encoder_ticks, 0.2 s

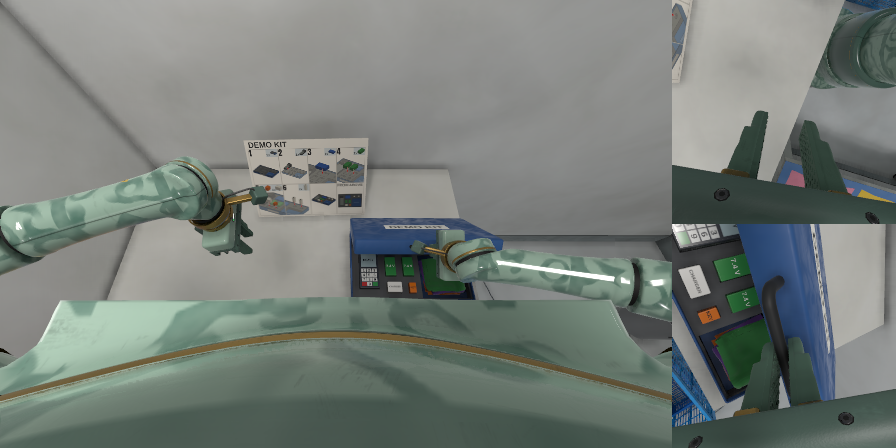R joints 30 54 -86 110 26 -67 12, 325 -260 275, 45 -1 -90, 90 0 45, 10. L joints 40 54 -71 125 85 -96 13, 298 193 401, 2 -13 -99, -99 -12 0, 30. Torso joints 708. Base. Head 0 63. Camera 73 -1 925, 45 0 -89, 0 -100 0
2391,2668,1065,3304,2345,1285,2182,10,2507,2658,1238,3469,3015,961,2192,30,708,0,0,2048,2047,2765

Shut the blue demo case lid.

2336,2659,1059,3281,2252,1314,2226,7,2508,2657,1238,3466,3016,961,2190,30,707,0,0,2048,2047,2765
